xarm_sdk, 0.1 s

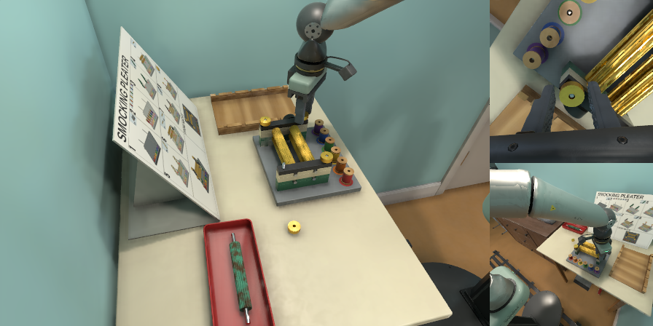R 475 -359 99, 0 0 -100, 69 72 0, 35. Camera 761 275 612, -15 -69 -71, -98 22 -1
arm.set_servo_cartesian([475.2, -358.9, 98.7, -179.7, 0.1, 136.1])
arm.set_gripper_position(274)

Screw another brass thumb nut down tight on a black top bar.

arm.set_gripper_position(3)
